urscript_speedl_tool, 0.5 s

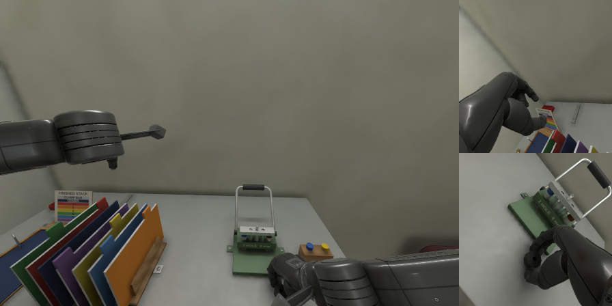R 133 474 243, 0 100 0, -30 0 95, 35, tips 14 21 125, 24 72 126, 6 70 124, -10 43 56, -22 42 51. L -323 160 384, -37 82 43, 53 57 -63, 18, tips 15 -24 125, 15 -69 126, 6 -44 74, -10 -40 66, -22 -39 60. Base. Camera 490, 0 35 94, 100 0 0

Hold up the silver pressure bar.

speedl(in_tool([0.001, 0.050, -0.136, 0.00, 0.00, 0.31]), a=5) # right
rq_move(164) # right
set_thumb([0.002, 0.003, 0.000]) # right
set_index([0.000, -0.002, 0.000]) # right
set_middle([0.000, -0.009, 0.000]) # right
set_ring([0.000, -0.006, 0.010]) # right
set_little([-0.001, -0.001, 0.007]) # right
speedl(in_tool([0.000, 0.000, 0.000, 0.00, 0.00, 0.00]), a=5) # left
rq_move(209) # left
set_thumb([0.000, 0.000, 0.000]) # left
set_index([0.000, 0.000, 0.000]) # left
set_middle([0.000, 0.000, 0.000]) # left
set_ring([0.000, 0.000, 0.000]) # left
set_little([0.000, 0.000, 0.000]) # left
set_base([0.000, 0.000, 0.000])
